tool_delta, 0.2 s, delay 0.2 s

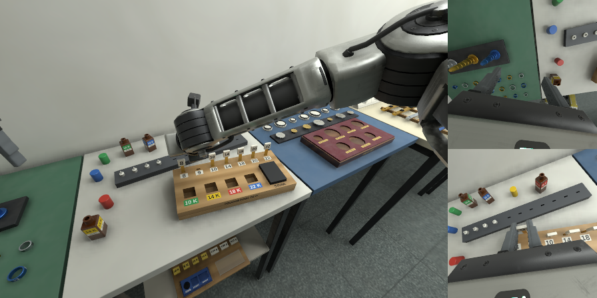R -93 311 392, -23 70 68, 95 0 32, 19. L -452 237 260, 0 100 0, 100 0 4, 85. Base. Camera 1240, 0 63 78, 100 0 0

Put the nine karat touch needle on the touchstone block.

R481511496497499503496 L500500500 B500500500
